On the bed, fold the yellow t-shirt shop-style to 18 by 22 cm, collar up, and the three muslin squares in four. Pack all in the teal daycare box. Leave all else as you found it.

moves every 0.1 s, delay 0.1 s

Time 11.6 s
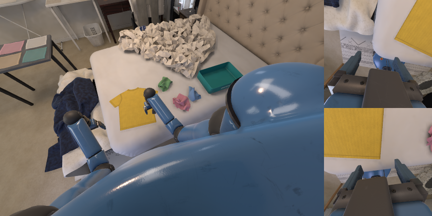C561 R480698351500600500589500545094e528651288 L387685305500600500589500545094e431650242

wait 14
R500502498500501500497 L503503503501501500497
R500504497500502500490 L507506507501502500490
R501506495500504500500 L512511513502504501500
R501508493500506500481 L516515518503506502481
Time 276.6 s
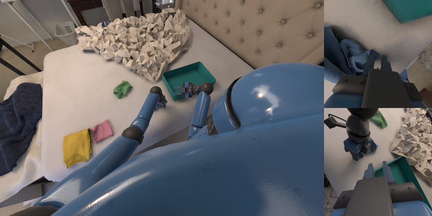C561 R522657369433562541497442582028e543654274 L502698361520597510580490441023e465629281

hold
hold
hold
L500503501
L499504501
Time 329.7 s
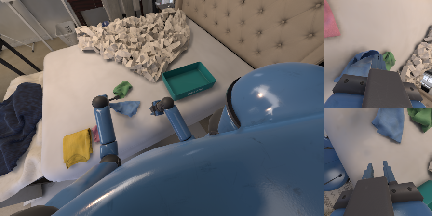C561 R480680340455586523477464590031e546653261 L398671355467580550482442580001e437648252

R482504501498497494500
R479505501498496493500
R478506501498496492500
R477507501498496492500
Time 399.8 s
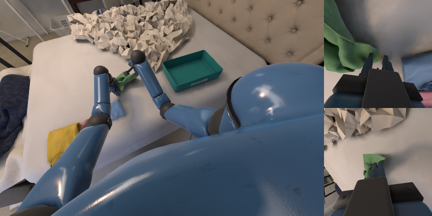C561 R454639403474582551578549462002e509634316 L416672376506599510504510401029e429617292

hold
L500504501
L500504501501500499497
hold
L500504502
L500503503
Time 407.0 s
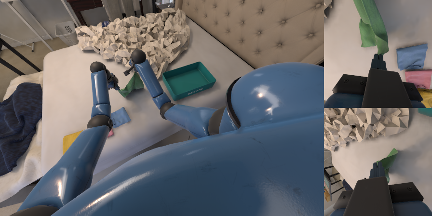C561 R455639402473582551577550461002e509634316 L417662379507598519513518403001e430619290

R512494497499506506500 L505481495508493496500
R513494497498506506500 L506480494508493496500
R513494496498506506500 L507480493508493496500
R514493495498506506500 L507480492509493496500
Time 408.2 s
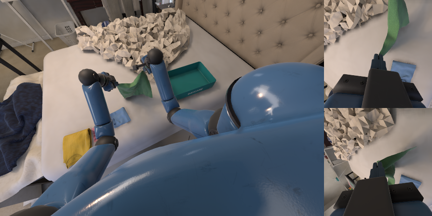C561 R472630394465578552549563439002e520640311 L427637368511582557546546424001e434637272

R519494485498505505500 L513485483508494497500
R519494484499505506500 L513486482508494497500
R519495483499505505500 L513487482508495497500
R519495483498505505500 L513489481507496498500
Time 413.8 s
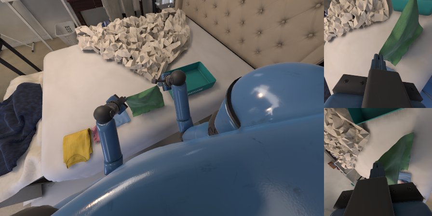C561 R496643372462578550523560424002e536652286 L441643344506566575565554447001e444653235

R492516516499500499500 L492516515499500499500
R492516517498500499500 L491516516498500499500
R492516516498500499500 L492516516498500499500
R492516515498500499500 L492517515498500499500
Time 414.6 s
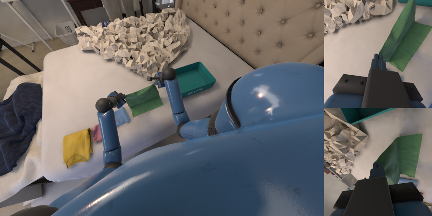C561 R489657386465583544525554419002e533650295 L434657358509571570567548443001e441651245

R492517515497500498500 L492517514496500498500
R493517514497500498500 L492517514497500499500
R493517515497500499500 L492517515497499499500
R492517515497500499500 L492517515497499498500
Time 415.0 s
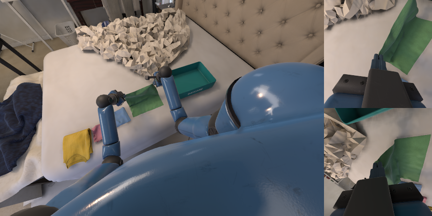C561 R485664393468586540527549417002e530647300 L431664365511574566568543441001e439649251

R492517515497500499500 L492517515497500498500
R492516515497500498500 L492517515497500499500
R492515514 L493515514498500499500
R494513511498500499500 L494513512498500499500
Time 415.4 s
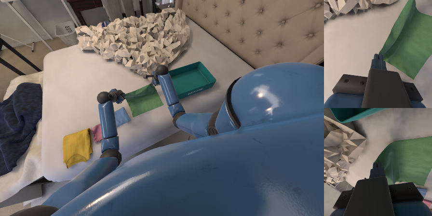C561 R482671400470588536528544415002e527644307 L427671371512577563569539439001e437646257

R496510508 L496510508
R497506505499500500500 L497507505499500500500
R499503503
hold
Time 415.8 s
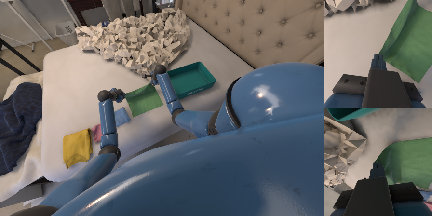C561 R480674403470589534528543414002e526642310 L425675375513578561570537438001e436644262

hold
R500501499
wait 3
R502501497 L501501498
R504501494 L502501495501500500500
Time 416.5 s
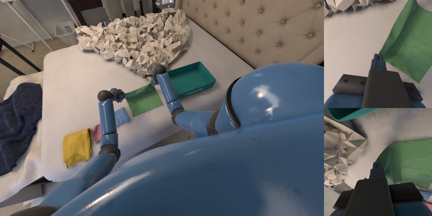C561 R480675403470589534528543414002e526642310 L425675375513578561570537438001e436643262

R507501490501500500500 L504501490502500500500
R509500487502500500500 L506500487503500501500
R510501484502500501500 L507501484
R511502483502500501500 L507501483502500501500
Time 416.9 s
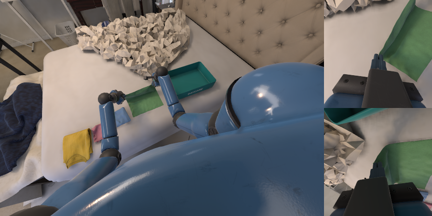C561 R483675399470588536528544415002e528645306 L427675371512577563569539439001e437646257

R511503483502500501500 L508502483503500501500
R510504483 L508504484
R509507483501500500500 L508507484502500501500
R509511483502500500500 L508510484
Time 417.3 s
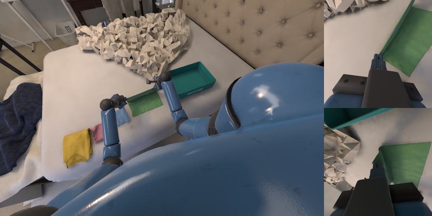C561 R487675392469587538527547416002e532649297 L430675364511575566569542441001e440649248

R509513483502500501500 L508513484501500501500
R509514483 L509514484501500501500
R508515484501500501500 L509515484502500501500
R508515484 L508515485
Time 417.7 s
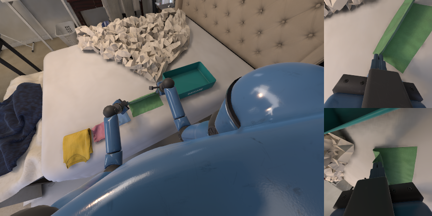C561 R491680384468586540527549417002e535652287 L434680356510573567568544442001e442652239

R508514484501500501500 L507515485501500500500
R508513485502500501500 L507514485502500501500
R508514485 L508514485
R508514485501500501500 L508514486501500500500
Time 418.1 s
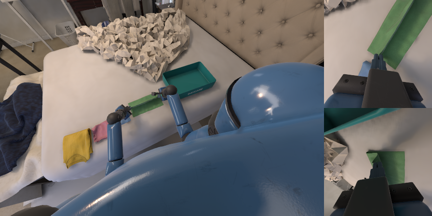C561 R495686377467584542526551418002e539653278 L437686350509572569568546443001e444653230

R507514487502500501500 L506514488501500500500
R506513489 L505513490501500501500
R504510492 L504510492
R503506495 L503507495501500500500
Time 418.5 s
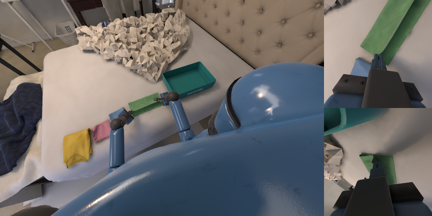C561 R498691371466583544526553420002e542654270 L440692344509571570567548444001e445654224

R501504497
R500502499
hold
hold
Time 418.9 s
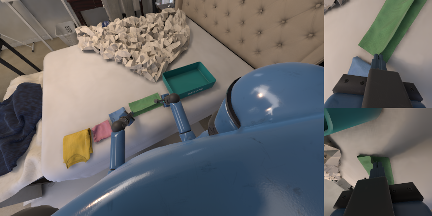C561 R498693370466583544526553419002e542654268 L441693343509570571567548444001e445654222

hold
R501502499501501501500 L500502499
R501504499 L501504498
R501506497502500501500 L502507496501500501500
R502508495502500501500 L502508496
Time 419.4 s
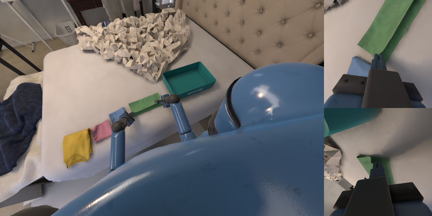C561 R499694370465582545525555420002e542654267 L441694342509570571567548444001e445654221

R503508495502500501500 L502508496501500501500
R502508496503500502500 L502508496502501501500
R502507497 L502507496
R502505498 L501505497
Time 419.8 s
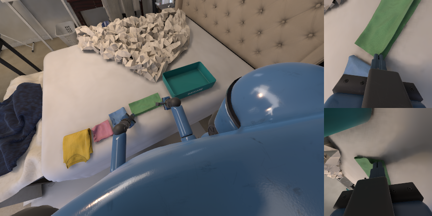C561 R500697367464580548524558422002e544653263 L442697341508568573566551445001e445654219

hold
hold
hold
R500501500500500500510 L500501501500500501505
R500500500500500500505 L500500501
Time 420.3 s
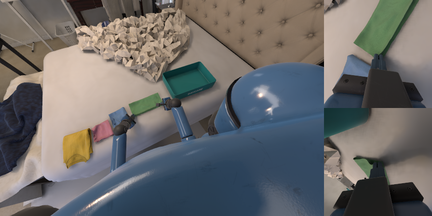C561 R500697367464580548524558422002e544653262 L442698340508568573566551445001e446654218

R500500500500500500508 L500500500500500500507
L499500500
hold
R500502499500500500497
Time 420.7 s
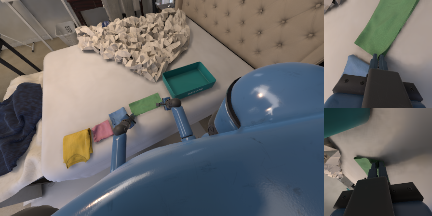C561 R500697367464580548524558422009e544653262 L442697340508568573566551445007e446654218

hold
hold
hold
hold
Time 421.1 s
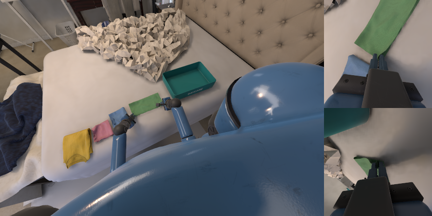C561 R500697367464579549524558422003e544653262 L442697340508568573566551445007e446654218

R500501500500500500507
hold
hold
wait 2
R500501500500500500497
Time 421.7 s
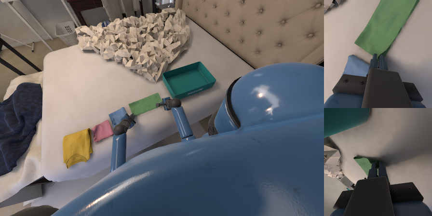C561 R500697367464579549524558422009e544653262 L442697340508568573566551445007e446654218

hold
hold
hold
R500501500500500500507
hold
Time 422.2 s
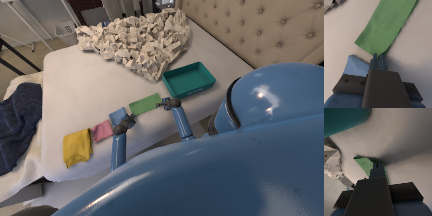C561 R500697367464579549524558422002e544653262 L442697340508568573566551445007e446654218

hold
hold
hold
R500501500500500500504 L500501500500500500505
hold
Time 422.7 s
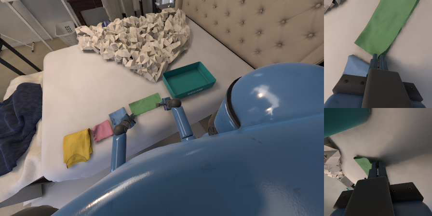C561 R500697367464579549524558422008e544653262 L442697340508568573566551445007e446654218

L500500501
hold
hold
hold
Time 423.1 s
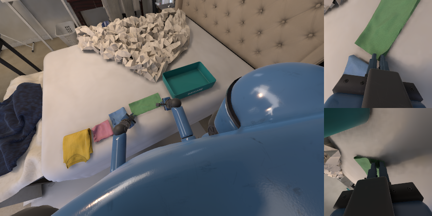C561 R500697367464579549524558422012e544653262 L442697341508568573566551445012e446654218

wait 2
R501501498 L501502497
R502501495 L503501494
R504501492 L504501491
R505501489 L505500489
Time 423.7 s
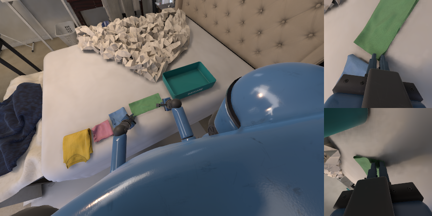C561 R500697365464580548524558422012e544653261 L443697339508568573566551445012e446654217

R506500488 L505501487
R506500489500501500503 L504500487
R505498491 L503499488
R504496492500500500505 L503496491500500500504
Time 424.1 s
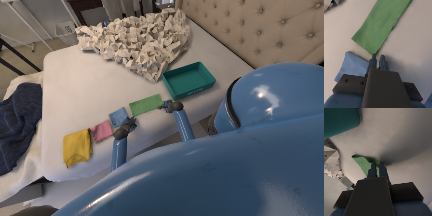C561 R503696361464579549523558422012e546653255 L445697333508568572566551445012e446653212

R503492493 L502493492
R503489494500500500504 L502489493500500500506
R502487496 L501486494
R501487497 L500487495
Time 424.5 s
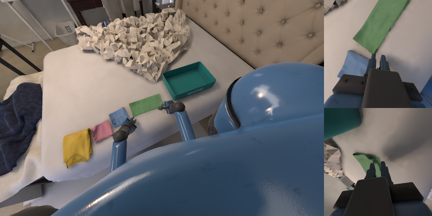C561 R504692357464579549523558422018e546652252 L446692330508568573566551445018e446653208

R501490498 L500490497
R501494500 L500494499
R500498500 L500497500
hold
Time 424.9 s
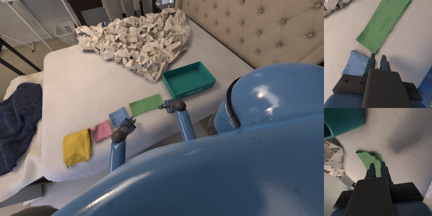C561 R505688357464580549523558422018e546652251 L446688328508568572566551445018e446653206

hold
hold
R499500501500498500500 L497500499
R499499502500496499500 L492498497499500500503
R498498504501493497500 L486496495497501501500
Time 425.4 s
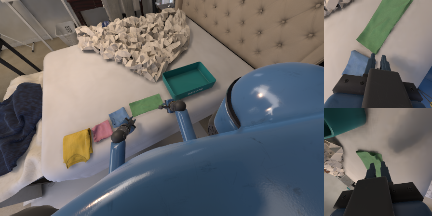C561 R504687357463580548524558422018e546652252 L445688328508568573566551445018e446652206

R496498505501490496503 L481493493496501502504
R495497505501488495500 L477491492496501502500
R495497506501487495500 L474492491495502502503
R495498506500487495500 L473491491495502502500
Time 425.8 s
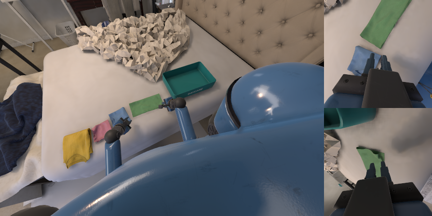C561 R503686359462581544538558428018e545653256 L437684325507572569564549441022e448653207

R495498506500487494500 L473492491495502502500
R496498506501487494500 L473493491495501502500
R496499506501487495500 L472492492495501502504
R496500506501487495500 L471493491495502503500
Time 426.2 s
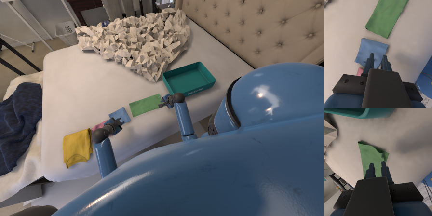C561 R501684362460584537556554438021e543654264 L425680321507577563561547436024e449653211

R495500507501487495503 L471494492495502503500
R495500507501487495500 L471496492494502502500
R496500506501487495504 L470496492494501502503
R497500506500487494500 L470497491494501502500
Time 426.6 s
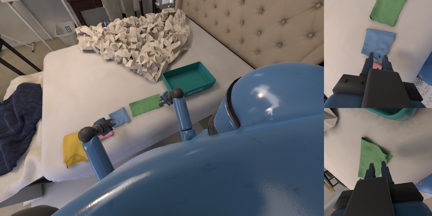C561 R499684365460586531572550452021e541654271 L412677318506582556557543430028e447654218

R497501506500487494500 L470498491494502503500
R497500506501487495500 L469498492495502503500
R497501506501486495500 L469499492495502502504
R497501506501486495500 L469500492494502502500
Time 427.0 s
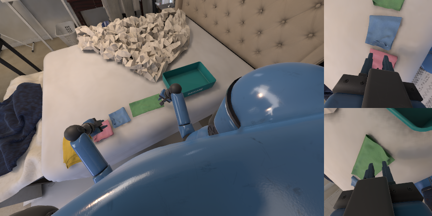C561 R498684367462590523584544468025e539653279 L399675314505587549554539425031e442654225

R497501506501487495503 L468501492493502503503
R497502507501487494500 L466501492493502504500
R498503507501486494500 L466501492493502503500
R498504507501486494500 L466502492492502503500
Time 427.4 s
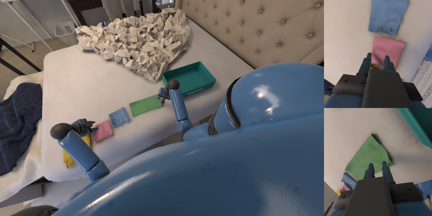C561 R496684370466593516593536489028e537652287 L383675310502592539549533419038e432652234

R498505507501486494500 L465502492492502504504
R498505507501486495500 L465501492493503503500
R498505507501487495500 L464500493493503503503
R498506506501487495500 L464501493494502503500
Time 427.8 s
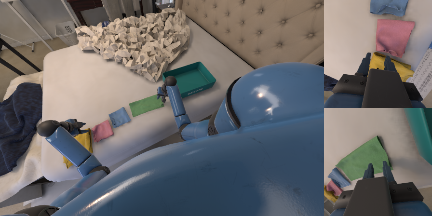C561 R496685373470595511595529508028e535651292 L369675307500595530545527415042e425649239

R499507506501487495503 L465501493495501502500
R500509505501488495500 L465501493496501502500
R499510505501489495500 L466501494
R499514504501491496500 L469504495499500501500
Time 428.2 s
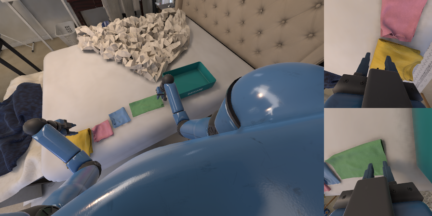C561 R495688376476597507594521527028e533649297 L354675304498597522542521412045e415645245

R500517503501493497500 L473507495500500501503
R500516502500495498500 L481507497
R500512501500497498500 L488505498
R501507501500498499500
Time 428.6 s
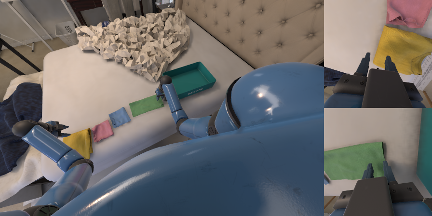C561 R495694377480598505591516538031e532648299 L342677302497597522541521411045e408642246

hold
hold
hold
hold
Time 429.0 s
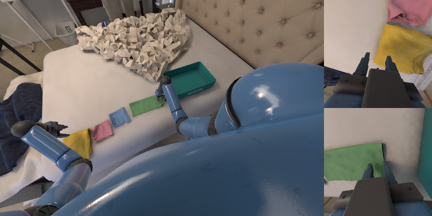C561 R495696377481598505591516539031e532648299 L341678302497597522541521411048e407641246

hold
R501504500
R502507501
R502509501
R502508501
hold
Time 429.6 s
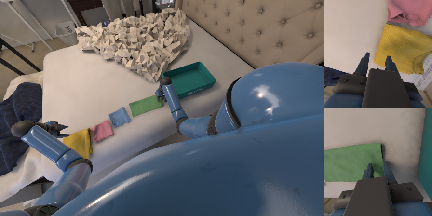C561 R495698378481598505591516539031e532648299 L341678302497597522541522411048e407641246

R501503500
hold
hold
hold
R501504500
hold
R500505500
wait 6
R500505500500500501496
hold
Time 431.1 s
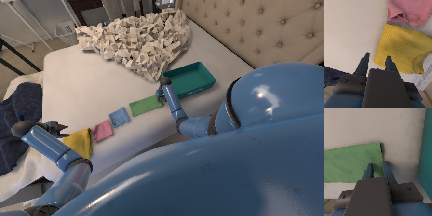C561 R496699378481598505591515539031e532648300 L341678302497597522541522411048e407641247

R499505499500500501493
R498505499
R497504499499500502496
R497504498 L499501500
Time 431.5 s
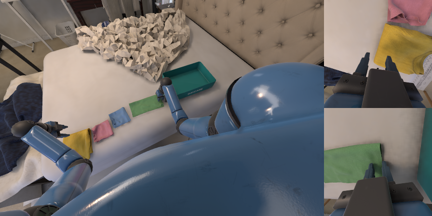C561 R495699378481598506591516539025e532648299 L341678302497597522541522411048e407641246

R497504499499500502496
R496504498
R496503499500500502496
R497503499
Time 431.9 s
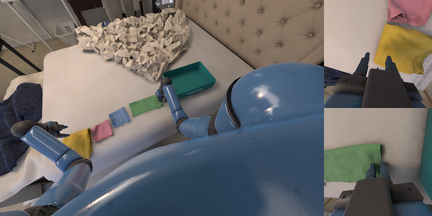C561 R495699378479598504590518539017e532648299 L340678302497597522541522411048e407641246

R497503499499500502496
hold
R497503500500500501497
R497503499500500501500
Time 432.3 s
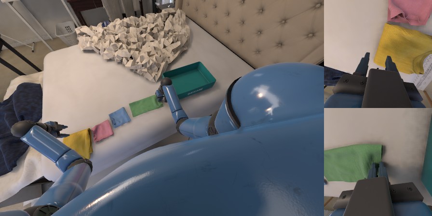C561 R494699377477597504590520539010e532648299 L340678302497597522541522411048e407641246

R498503499499500502500
R498503499
R497503499500500501495
R497504499500500501500
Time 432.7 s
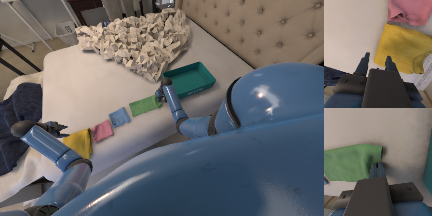C561 R493699377476597503590521539004e532648299 L340678302497597522541522411048e407641246

R498503499
hold
hold
R500504500
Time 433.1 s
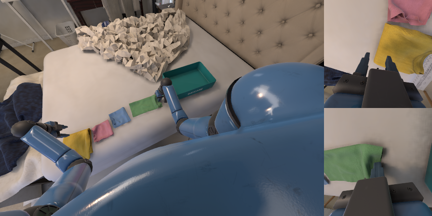C561 R492699377475597503589522539000e532648299 L340678302497597522541522411048e407641246

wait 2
R500502500
R500500500500500500510
R500496500500500499508
R500493500500500497514 L500501500
R500493501501500496500
